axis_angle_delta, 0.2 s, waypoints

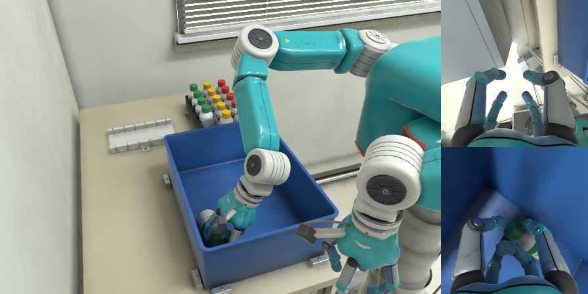R 568 -154 50, 45 -15 -88, -32 -95 0, 1, tips 0 -31 123, 19 0 127, 0 -17 79, -18 0 126. L 482 123 200, -1 1 -100, 27 -96 -1, 43, tips 0 28 123, 28 0 123, 0 -28 123, -28 0 123. Base. Camera 818 296 693, -40 -69 -60, -86 50 -1

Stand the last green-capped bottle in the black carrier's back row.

right position: -0.6 -0.2 2.6; rotation: 0.29 0.64 -0.71 5.7; gripper: 0.1; thumb: 0.0 0.0 0.0; index: -0.8 0.0 -0.3; middle: 0.0 0.0 0.0; ring: 0.8 0.0 -0.2
left position: 0.0 0.0 0.0; gripper: 4.2; thumb: 0.0 0.0 0.0; index: 0.0 0.0 0.0; middle: 0.0 0.0 0.0; ring: 0.0 0.0 0.0
base: 0.0 0.0 0.0
